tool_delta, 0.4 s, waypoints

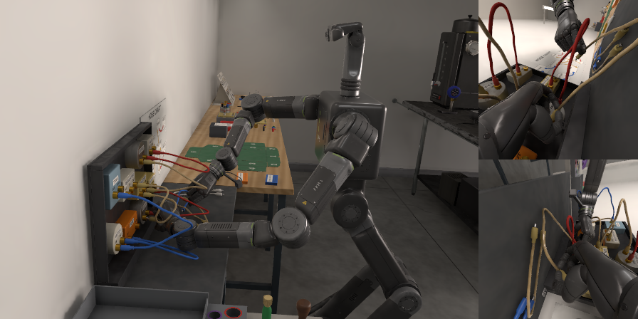R -160 629 1469, -72 69 2, -3 0 -100, 0, tips 17 38 106, 19 55 108, 6 45 62, -10 43 56, -22 42 51. L -248 625 1304, -70 53 48, -3 65 -76, 0, tips 18 -38 106, 20 -55 108, 6 -45 63, -10 -43 56, -22 -42 51. Base. Camera 1513, 1 29 96, 100 -4 0

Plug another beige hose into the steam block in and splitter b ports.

R500500500500500500500t501507497i501493496r500500500l501500500 L493498497500500500500t501485491i502515490m500500500r500500500l501501500 B500500500
